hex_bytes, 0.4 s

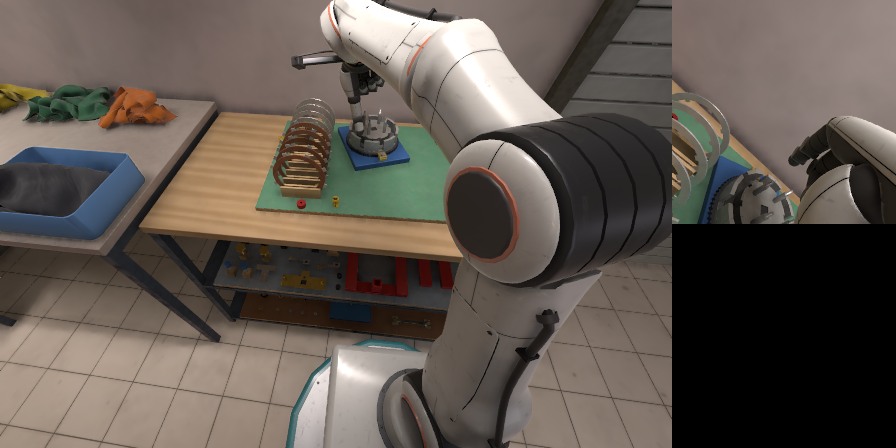R 67 367 696, 20 97 16, 9 -18 98, 100, tips 21 -16 175, 21 148 176, 9 62 105, -14 57 94, -30 55 84. Base. Head 5 52. Camera 1313, 0 78 62, 100 0 0

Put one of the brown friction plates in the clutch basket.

A2E4FC70554E66028944D800800800800800800800800800800800800800800800800800800800800
